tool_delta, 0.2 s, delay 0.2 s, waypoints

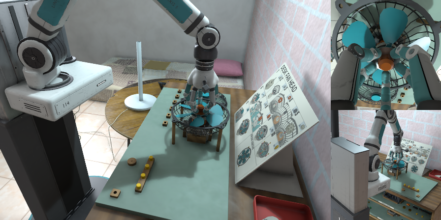R 128 423 720, 0 100 0, -53 0 85, 38, tips 0 -27 146, 25 -8 146, 16 21 146, -16 22 146, -25 -9 146. Base. Camera 567, 0 52 85, 100 0 0

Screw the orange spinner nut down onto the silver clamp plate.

R499500500500499442501t500500500i500500500m500501500r500500500l500500500 B500500500
